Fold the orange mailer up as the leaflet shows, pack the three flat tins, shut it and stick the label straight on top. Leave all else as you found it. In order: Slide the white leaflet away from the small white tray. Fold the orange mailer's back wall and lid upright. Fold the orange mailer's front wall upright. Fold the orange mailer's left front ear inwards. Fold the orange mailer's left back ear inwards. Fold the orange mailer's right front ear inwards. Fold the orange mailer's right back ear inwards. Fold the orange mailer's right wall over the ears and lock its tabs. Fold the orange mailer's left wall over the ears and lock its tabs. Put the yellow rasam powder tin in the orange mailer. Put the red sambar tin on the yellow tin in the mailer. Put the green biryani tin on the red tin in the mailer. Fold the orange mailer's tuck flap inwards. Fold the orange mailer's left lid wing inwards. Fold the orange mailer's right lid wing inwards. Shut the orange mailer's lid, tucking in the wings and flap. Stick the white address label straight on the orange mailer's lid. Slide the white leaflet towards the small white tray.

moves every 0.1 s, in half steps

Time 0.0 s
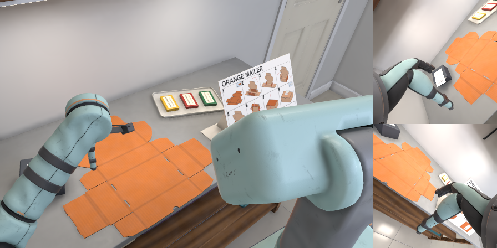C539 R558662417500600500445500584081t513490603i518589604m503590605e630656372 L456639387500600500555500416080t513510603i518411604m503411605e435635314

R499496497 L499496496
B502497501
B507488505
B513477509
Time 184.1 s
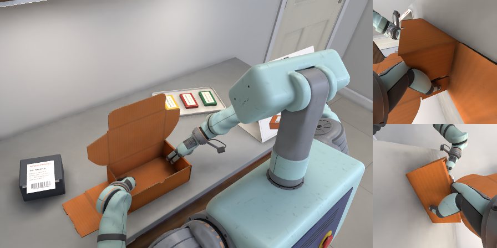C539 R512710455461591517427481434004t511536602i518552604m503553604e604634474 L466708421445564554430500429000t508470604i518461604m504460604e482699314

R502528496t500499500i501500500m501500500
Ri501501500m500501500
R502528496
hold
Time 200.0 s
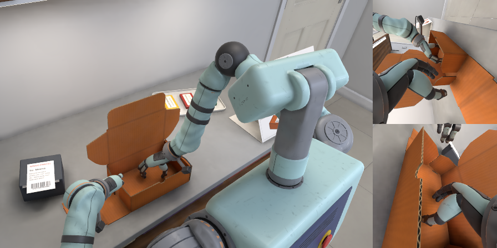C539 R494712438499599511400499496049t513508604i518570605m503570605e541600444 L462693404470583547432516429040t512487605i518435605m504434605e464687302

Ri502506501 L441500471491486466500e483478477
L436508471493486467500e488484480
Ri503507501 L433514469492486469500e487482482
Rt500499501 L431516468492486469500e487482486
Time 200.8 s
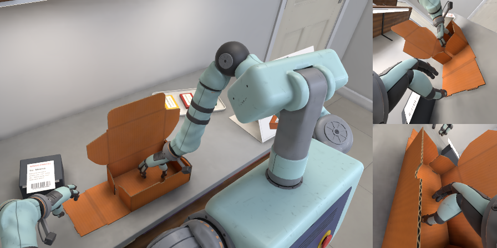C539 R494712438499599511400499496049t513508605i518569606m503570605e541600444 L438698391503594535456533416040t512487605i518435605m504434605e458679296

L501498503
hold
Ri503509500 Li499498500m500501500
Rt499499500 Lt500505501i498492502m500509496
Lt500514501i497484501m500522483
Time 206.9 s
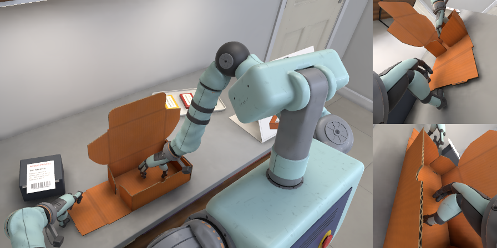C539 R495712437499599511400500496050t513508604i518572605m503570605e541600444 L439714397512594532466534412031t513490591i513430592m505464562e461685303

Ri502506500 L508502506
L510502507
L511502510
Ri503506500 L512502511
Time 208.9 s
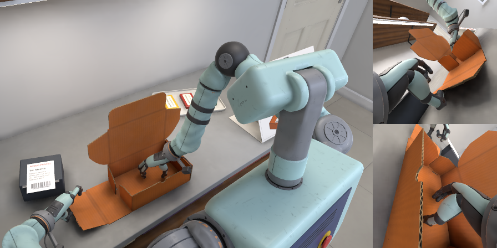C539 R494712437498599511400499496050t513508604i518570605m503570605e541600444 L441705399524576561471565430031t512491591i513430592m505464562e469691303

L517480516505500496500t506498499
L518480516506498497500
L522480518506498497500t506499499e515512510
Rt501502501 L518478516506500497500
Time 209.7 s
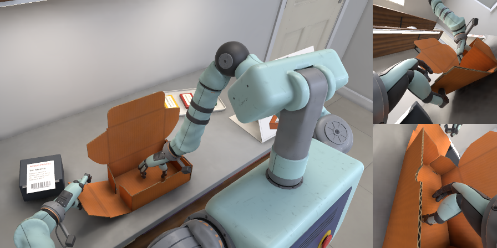C539 R495712438499599511400500496050t513508605i518571605m503570605e541600443 L448696404528566570476575439030t517490591i513430592m505464562e474694306

Rt500501500 L520482517509500496500t497501500
Rt500500499i501503501 L521486516506500497500
Rt500503499i500497500m500499500 L515492510t498500500
Rt500508500i500494500m500497500 L503498504
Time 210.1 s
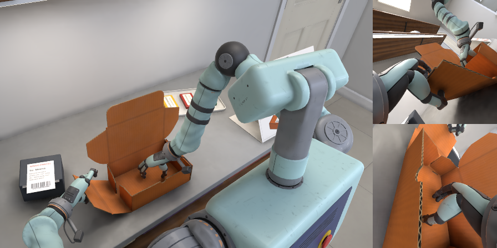C539 R494712437499599511400499496049t513509604i518571605m503570605e541600444 L452693407529562573477579443032t513491591i513430592m505464562e476696307

Rt500507500m500498500 L481506488
Rt500506500i500496500 L463512472
Rt500504500i500497500m500501500 L449522460
Ri501498500 L445526458t499500500
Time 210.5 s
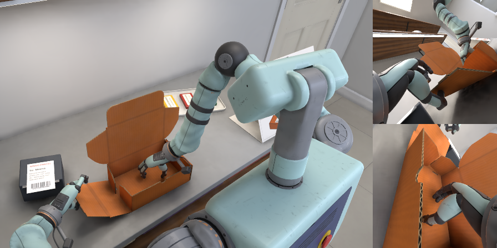C539 R494712437499599511400500495048t512508605i517570605m503568605e541600443 L445696401529561573478579443032t513491591i513430592m505464562e474695305

Rt501503500 L466516473
Rt501502500i501499501m500501500 L490504493
hold
Rt501502500 Lt501500500
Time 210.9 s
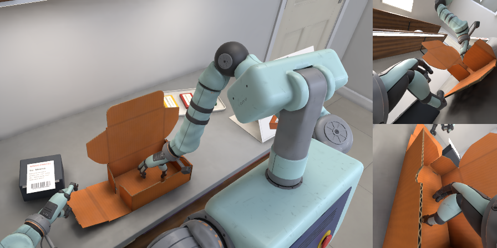C539 R494712437499599511400500495049t512508604i517570605m503569605e541600443 L440698398529561573478579443032t512491591i513430592m505464562e472694305

hold
Rt500501500
Ri501500500
L500500504
Rm500501500
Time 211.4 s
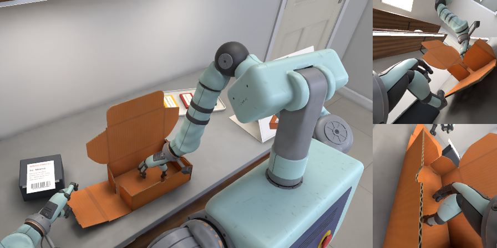C539 R494712437499599511400500495049t512508604i517570605m503570605e541600444 L440699398529561573478579443032t513491591i513430592m505464562e472694305

hold
hold
Lt500500501i500500502m500500501
Lt501503506i500495507m499499510
Lt503509511i502488512m499492527
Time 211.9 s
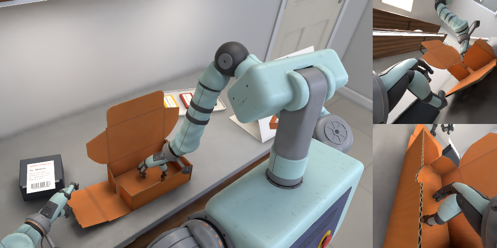C539 R494712437499599511400500495050t512508604i517570605m503570605e541600443 L440699398529561573478579443035t514493595i513426597m505464569e472694305

Lt499515511i503485510m498468539
Lt500515506i504489505m499450531
Li504496502m499462516
Lt499504500i502498500m500477502
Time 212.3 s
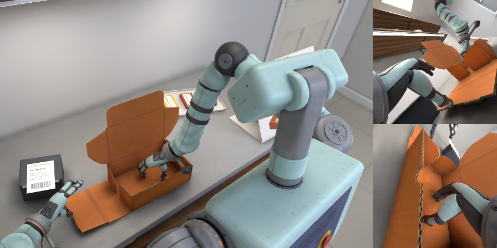C539 R494712437499599511400500495050t512508604i517570605m503570605e541600443 L440699398529561573478579443080t514509604i517412605m503419606e472694305

Lt499502500m500489499
hold
Lt500501500
hold
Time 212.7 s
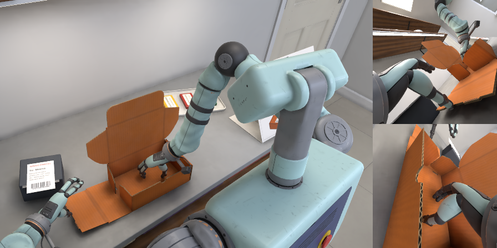C539 R494712437499599511400500495050t512508604i517570605m503570605e541600443 L440699398529561573478579443080t513510603i517412605m503411605e472694305

L499498497497496494500t500495501i500506501m500506500
L493500487491488482500t500489501i500511500m500512500
L490502481487482473500t500487501i500510500m500512500
L491504479485482472500i501507499m500512500
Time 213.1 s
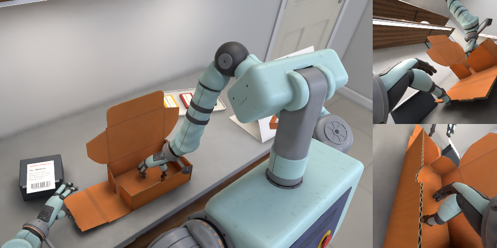C539 R494712437499599511400500495050t512508604i517570605m503570605e541600443 L438699395531562572495576436065t513501604i517424606m503422605e474694301

L488504480487482473500t500492500i501508499m500512500
L488504480487482473500i500511500m500512500
L490504481488482471500t500498498i500511500m500512500
L490502481488482471500t500493499m500505500
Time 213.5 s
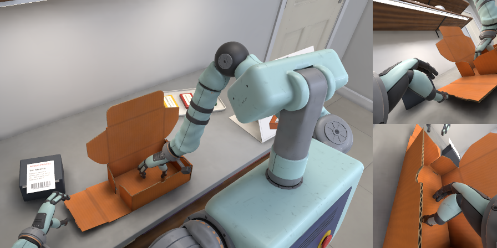C539 R494712437499599511400500495050t512508604i517570605m503570605e541600443 L436701390535562570521568430045t513494604i518436606m503437605e475692295

L488504480485482472500t500489500i500505500m500505500
L488504480485482472500t500492500i500502500m500501500
L490506481487480473500t500492499i500508498m500505499
L493506483487482473500t500499500i500502500m500501500
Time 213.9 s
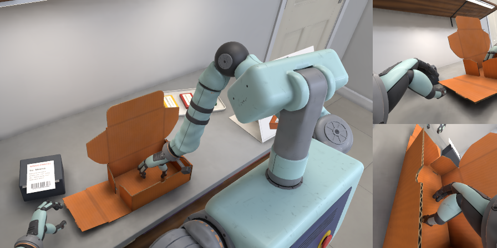C539 R494712437499599511400500495050t512508604i517570605m503570605e541600443 L433702385539561569545553428029t513483604i518442605m503441605e475689287

L496510487486482470500t500499500
L500514491486482470500t501488498i500506499m500504499
L507520499487482473500t500499500i500499500m500500501
L513526505487482473500t500496500i500502500m500501500
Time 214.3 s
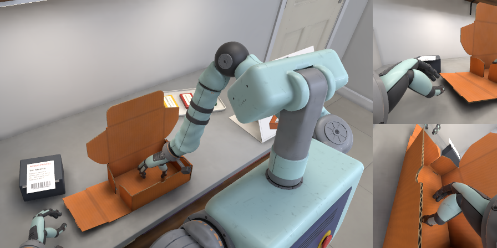C539 R494712437499599511400500495050t512508604i517570605m503570605e541600443 L434706384543559568564533431023t513478604i518443605m503442605e474685282

L516528508485482472500t499504501i500496501m500498501
L518530509485482472500m500499500
L515522506491486479500
L507508504496494491500
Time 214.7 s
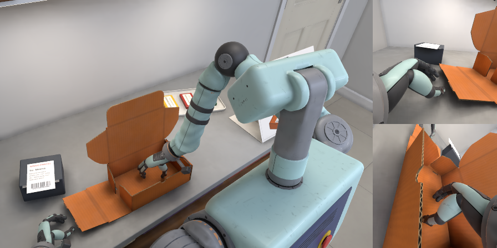C539 R494712437499599511400500495050t512508604i517570605m503570605e541600443 L437712385545557569576515437027t513481604i518441605m503441605e472682279

hold
hold
L524498519
L546500538
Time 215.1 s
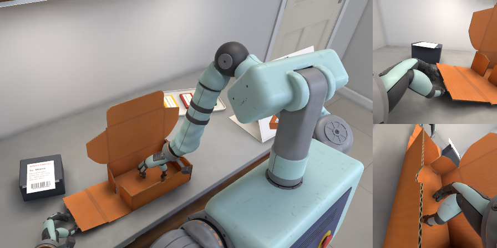C539 R494712437499599511400500496050t512508604i517570605m503570605e541600443 L440712388546557568576515437028t513481604i518441605m503441605e471681279

L554500544e505516516
L556498543e520530522
L553492541m500499500
L544484537499500502500
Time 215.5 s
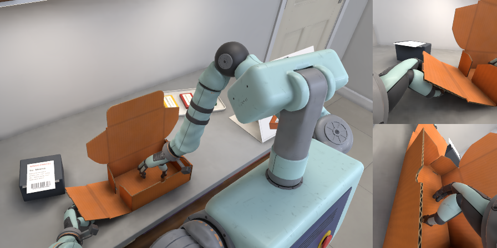C539 R494712437499599511400500495050t512508604i517570605m503570605e541600443 L452711397545557568576515437028t513481604i518441605m504440605e475687283

L531476523502508513500
L520474513508516524500
L514478507510518528500
L511480506509520530500
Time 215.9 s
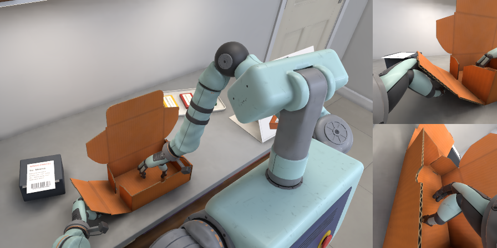C539 R494712437499599511400500495050t512508604i517570605m503570605e541600443 L456707400542561567565531430028t513481604i518440605m504440605e473686284

L511482506509520530500
L511484506509520530500
L511486506508520529500
L510484507509520530500
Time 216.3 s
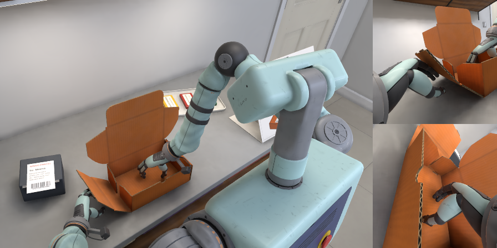C539 R494712437499599511400500495050t512508604i517570605m503570605e541600443 L457704401538566565544548425028t513481604i518440605m504440605e464678284

L510484507509520530500
L511484508509520530500
L511486510509520530500
L511486510509518530500
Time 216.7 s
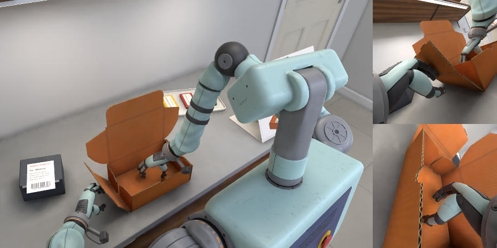C539 R494712437499599511400500496050t512508604i517570605m503570605e541600443 L459701402532569565520562424028t513481604i518441605m504440605e466682286

L512486511509518530500
L512486511509520530500
L510486512509520530500i501499499
L510486512508520529500
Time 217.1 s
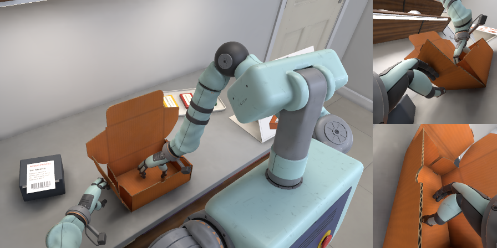C539 R494712437499599511400500496050t512508604i517570605m503570605e541600443 L461699404525571565494569428028t513481604i518442605m504440605e468686290

L511486513508518529500
L513488514509518530500
L513488514509520530500i500498501
L514486516508520529500
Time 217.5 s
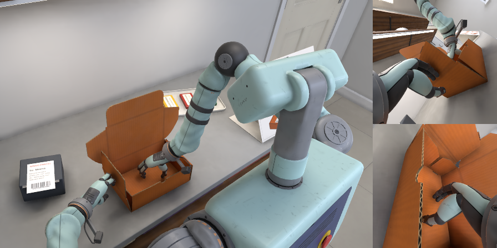C539 R494712437499599511400500496050t512508604i517570605m503570605e541600443 L463696407518572567468569435028t513481604i518441605m504440605e467687294

L514486516508518527500i500497501
L518486518508516524500
L525490525504510518500
L533494528502506514500i500498501
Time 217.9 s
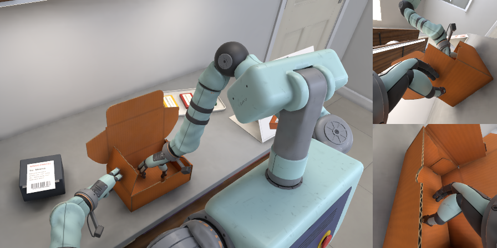C539 R494712437499599511400500495050t512508604i517570605m503570605e541600443 L467694411513571569450565443026t513481604i517446604m504440605e465687299

L530506529499504520500
L526518527497504528500i501490503
L517522523496504534500i501487503
L507520517498504535500i501493501
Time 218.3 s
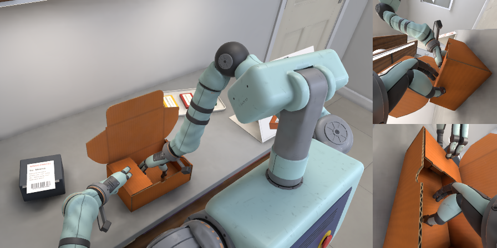C539 R494712437499599511400500496049t512509604i517571605m503570605e541600443 L471697416499573568435551444031t513481604i518436606m504440605e463687304

L501518512498504535500
L500518509497504537500i501500500
L500518509497504537500i500503500
L497518510496506534500i500505500
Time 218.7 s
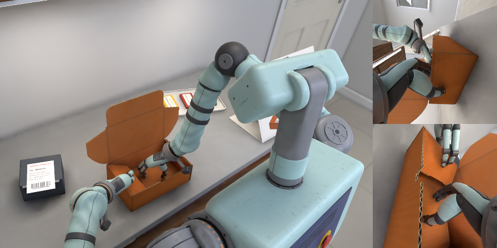C539 R494712437499599511400500496049t512508604i517571605m503570605e541600443 L470701418482572567422531446032t513481604i518433606m504440605e462686306

L494524511485508528500i500506499m500501500
L493528510474508520500i500507499
L491522509472508501500i500507499
L492516507473504483500i500507499e475480534
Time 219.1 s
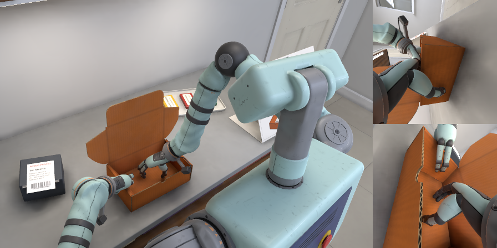C539 R494712437499599511400500495049t512509604i517571605m503570605e541600443 L469707420480581555416515447030t513482604i518438606m504440605e457682312

L493514505473502474500e480482535
L494512503475502475500i500505499
L496506503485502485500
Li500505499
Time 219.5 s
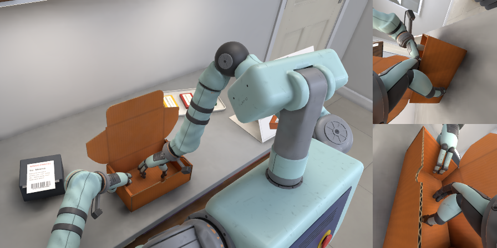C539 R494712437499599511400500495049t512509604i517571605m503570605e541600443 L468709420492590543418519446029t513482604i518439605m504440605e453679318

L500500500498500499500
hold
Li500506500
L498500499t500497500i500502500
L496498495t500495500i501500500
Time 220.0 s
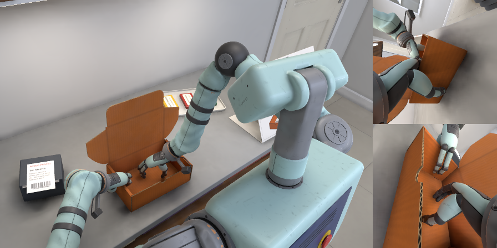C539 R494712437499599511400500495049t512509604i517571605m503570605e541600443 L468709420492590543418519446029t513481604i518439606m504440605e453679319

L493498492i500500499
L495498493t500496500i500501500m500501500
Lt500496500i500501500m500501500
L499496497i500501500m500502499
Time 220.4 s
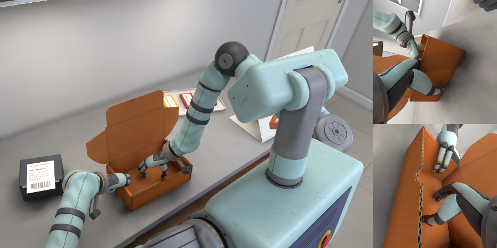C539 R494712437499599511400500495049t512509604i517571605m503570605e541600443 L467709419492590543418519446027t513476604i518435606m503437606e453678318

Lt500497500
L500496500t500497500
Lt500497500m500502499
Lt500497500
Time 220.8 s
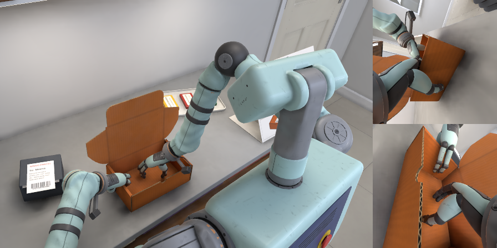C539 R494712437499599511400500495049t512509604i517571605m503570605e541600443 L467709419492590543418519446024t513472604i518435606m503437606e452678318

Lt500497500i500501500m500501500
Lt500498500
Lt501489495i500510498m500506498
Lt503476488i499520495m500511496
Lt504468481i499526492m501515495
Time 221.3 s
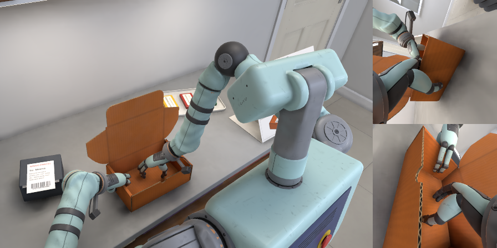C539 R494712437499599511400500495049t512508604i517571605m503570605e541600443 L467709419492590543418519446019t513469603i517436605m503438605e452678318

Lt504469483
Lt504470483
Li500521493m500511496
Lt504469482i500519494m500509497
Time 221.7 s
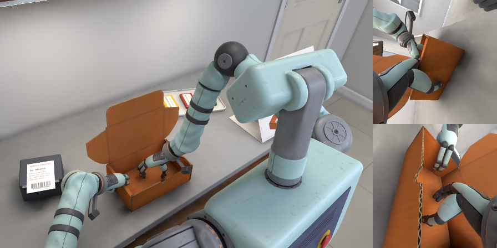C539 R494712437499599511400500495050t512508604i517570605m503570605e541600443 L467709418492590543418519446008t513466603i517446603m504445603e452678317

hold
hold
Lt504470482m500505499
L505496503501500498500
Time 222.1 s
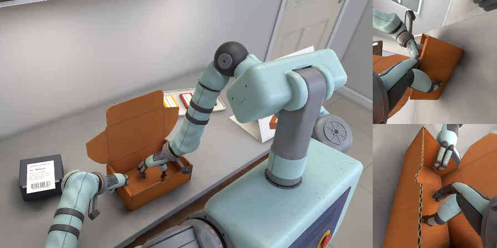C539 R494712437499599511400500495050t512508604i517570605m503570605e541600443 L467709418492590542418518445005t513465603i517448603m504447603e452678317

L505494503
L505490503
L505488503t505470481i500511496m500505498
L505488503
L505486503t504470481
